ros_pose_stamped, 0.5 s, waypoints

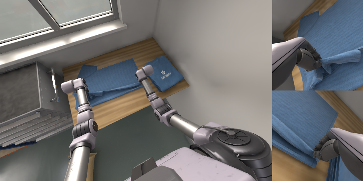R 553 -251 44, -31 1 -95, 95 -3 -31, 0, tips 14 37 125, 21 50 125, 5 50 126, -11 47 122, -28 49 110. L 644 245 74, -32 1 -95, -95 3 32, 0, tips 13 -38 124, 21 -51 126, 5 -51 125, -11 -47 122, -28 -48 109. Base. Camera 211 -24 830, 33 -16 -93, -43 -90 0
right_pose: {position: {x: 0.5528, y: -0.2512, z: 0.0443}, orientation: {x: -0.710, y: -0.686, z: 0.111, w: 0.114}}
right_gripper: {position: 0.0000}
right_thumb: {thumb_x: 0.0143, thumb_y: 0.0374, thumb_z: 0.1247}
right_index: {index_x: 0.0206, index_y: 0.0498, index_z: 0.1255}
right_middle: {middle_x: 0.0050, middle_y: 0.0500, middle_z: 0.1258}
right_ring: {ring_x: -0.0108, ring_y: 0.0475, ring_z: 0.1221}
right_little: {little_x: -0.0284, little_y: 0.0486, little_z: 0.1096}
left_pose: {position: {x: 0.6443, y: 0.2452, z: 0.0740}, orientation: {x: 0.685, y: -0.710, z: -0.115, w: 0.113}}
left_gripper: {position: 0.0000}
left_thumb: {thumb_x: 0.0129, thumb_y: -0.0385, thumb_z: 0.1242}
left_index: {index_x: 0.0207, index_y: -0.0510, index_z: 0.1256}
left_middle: {middle_x: 0.0050, middle_y: -0.0514, middle_z: 0.1251}
left_ring: {ring_x: -0.0108, ring_y: -0.0472, ring_z: 0.1220}
left_little: {little_x: -0.0284, little_y: -0.0485, little_z: 0.1094}
base: {forward: 0.0000, left: 0.0000, turn_left: 0.000}

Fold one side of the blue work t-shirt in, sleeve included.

right_pose: {position: {x: 0.5567, y: -0.2515, z: 0.0302}, orientation: {x: -0.708, y: -0.685, z: 0.121, w: 0.125}}
right_thumb: {thumb_x: 0.0205, thumb_y: 0.0766, thumb_z: 0.1039}
right_index: {index_x: 0.0185, index_y: 0.0273, index_z: 0.1144}
right_middle: {middle_x: 0.0050, middle_y: 0.0382, middle_z: 0.1197}
right_ring: {ring_x: -0.0103, ring_y: 0.0474, ring_z: 0.1221}
right_little: {little_x: -0.0288, little_y: 0.0494, little_z: 0.1096}
left_pose: {position: {x: 0.6542, y: 0.2447, z: 0.0406}, orientation: {x: 0.684, y: -0.709, z: -0.123, w: 0.119}}
left_thumb: {thumb_x: 0.0203, thumb_y: -0.0753, thumb_z: 0.1044}
left_index: {index_x: 0.0187, index_y: -0.0299, index_z: 0.1151}
left_middle: {middle_x: 0.0050, middle_y: -0.0412, middle_z: 0.1195}
left_ring: {ring_x: -0.0103, ring_y: -0.0471, ring_z: 0.1220}
left_little: {little_x: -0.0284, little_y: -0.0487, little_z: 0.1094}
base: {forward: 0.0001, left: 0.0001, turn_left: 0.000}
